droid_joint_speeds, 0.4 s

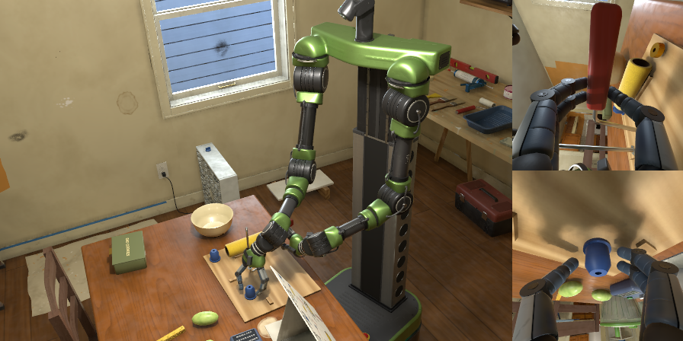R joints -26 20 65 134 67 114, 649 -21 802, 41 19 -89, -41 91 0, 56, tips 0 -37 146, 12 36 146, -12 36 146. L joints -16 -3 86 52 -71 -85, 426 -105 894, 2 -100 3, 0 -3 -100, 24, tips 0 21 144, 12 -20 146, -12 -20 146. Torso joints 673. Base. Camera 1495 1147 2166, -54 -67 -51, -75 66 -8

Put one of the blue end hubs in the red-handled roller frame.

[0.00, 0.00, -0.02, 0.00, -0.01, 0.01, 0.57, 0.000, 0.006, 0.002, 0.000, -0.005, 0.000, 0.000, -0.005, 0.000, 0.00, 0.00, 0.00, 0.00, 0.00, 0.00, 0.93, 0.000, 0.000, 0.000, 0.000, 0.000, 0.000, 0.000, 0.000, 0.000, 0.000, 0.000, 0.000, 0.000]
